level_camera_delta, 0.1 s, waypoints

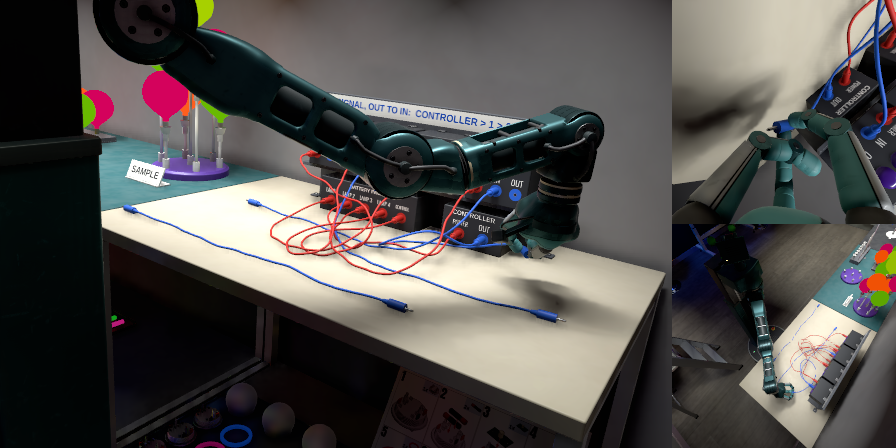R 347 308 922, 4 73 68, 4 -68 73, 21, tips 0 30 107, 13 7 151, -10 6 149. Base. Camera 367, 2 29 96, 100 -8 0

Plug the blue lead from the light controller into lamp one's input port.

R500540440499471500499t500500499i477487483m522487482 B500500500
